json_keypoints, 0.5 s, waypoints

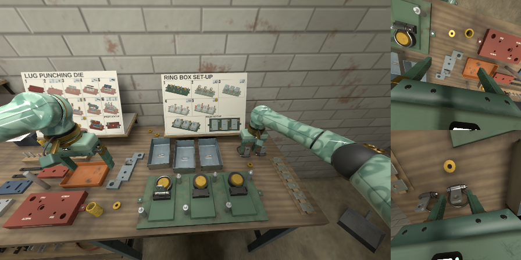R 570 -291 56, 1 0 -100, -1 100 0, 50. L 407 320 200, -1 0 -100, -2 100 0, 110. Base. Camera 138 -4 571, 76 -4 -65, -5 -100 0
{"right": {"points": [569.8, -291.4, 175.9, 570.7, -326.2, 55.9, 570.2, -256.6, 55.9]}, "left": {"points": [408.2, 320.5, 319.6, 406.4, 385.3, 199.5, 408.6, 255.4, 199.7]}, "base": [0.0, 0.0, 0.000]}

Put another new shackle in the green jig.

{"right": {"points": [568.8, -291.2, 175.4, 569.8, -301.2, 55.5, 569.6, -281.2, 55.4]}, "left": {"points": [408.1, 320.5, 319.6, 406.3, 385.4, 199.5, 408.5, 255.4, 199.7]}}
